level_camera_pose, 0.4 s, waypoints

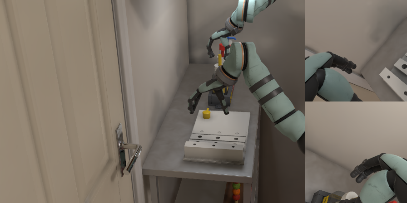R 195 619 1614, -2 100 1, -80 -2 60, 42, tips 12 12 105, 20 66 106, 5 67 106. L 119 638 1224, 0 100 -1, 95 0 -31, 81, tips 13 10 103, 18 -89 104, 3 -89 105. Base. Camera 828, -3 44 90, 100 7 0
R549655653498600501420498560042t500500500i500500500m500500500 L530660556500600499595500469081t500500500i500500500m500500500 B500500500

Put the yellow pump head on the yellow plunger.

R541666640496600500402497522043
